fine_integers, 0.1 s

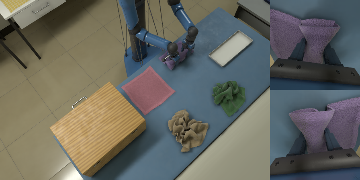R 420 -65 840, 0 18 -98, -100 0 0, 51. L 420 63 841, 0 -18 -98, 100 0 0, 50. Base. Camera 1049 -875 2425, -37 23 -90, 65 76 -7
41973,-6539,84023,-21242,21324,1856,5083,41989,6284,84076,21293,21285,-1918,4985,0,0,0

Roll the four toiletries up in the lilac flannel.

41958,-6564,83985,-21246,21330,1846,4784,41999,6286,84019,21294,21288,-1915,4686,-9,17,2
